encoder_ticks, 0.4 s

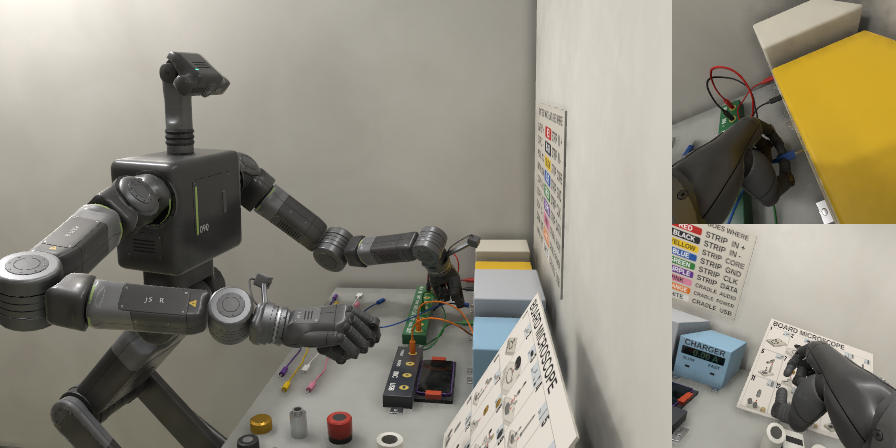R joints 41 76 -52 104 28 -7 70, 557 -337 935, 52 41 -75, 82 0 57, 9, tips 18 30 106, 18 64 108, 7 44 74, -10 41 66, -21 39 60. L joints 48 17 -31 69 -3 -103 120, 604 303 783, 32 -5 -95, 17 -98 11, 0, tips 18 -37 106, 19 -57 108, 6 -45 62, -10 -43 56, -22 -42 51. Torso joints 265. Base. Camera 850 -1197 1339, -35 91 -21, 94 35 -5
2514,2915,1461,3233,2361,1969,2839,9,18,30,106,18,64,108,7,44,74,-10,41,66,-21,39,60,2591,2238,1697,2834,2019,872,3415,0,18,-37,106,19,-57,108,6,-45,62,-10,-43,56,-22,-42,51,265,0,0,2048

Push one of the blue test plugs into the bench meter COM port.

2514,2915,1461,3233,2361,1969,2839,9,18,30,106,18,64,108,6,44,74,-10,41,66,-21,39,60,2584,2241,1698,2849,2018,865,3415,0,19,-43,104,20,-49,104,6,-44,63,-11,-44,56,-21,-41,51,265,0,0,2048
